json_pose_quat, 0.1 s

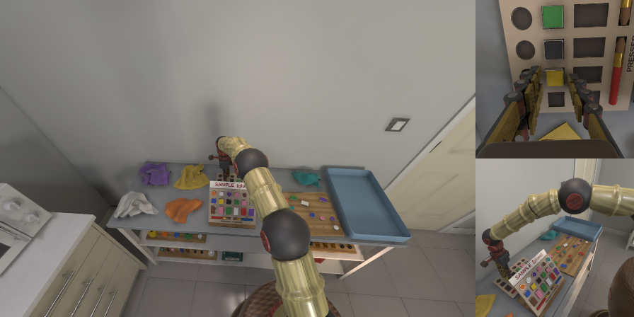R 808 85 856, 0 0 -100, -96 28 0, 34. Base. Camera 64 175 1742, 70 -16 -70, -22 -98 0
{"arm": {"position": [0.808, 0.085, 0.856], "rotation": [0.000, 0.600, -0.800, 0.002], "gripper": 0.034}, "base": [0.000, 0.000, 0.000]}

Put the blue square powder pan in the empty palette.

{"arm": {"position": [0.790, 0.052, 0.865], "rotation": [0.003, 0.594, -0.804, 0.001]}}
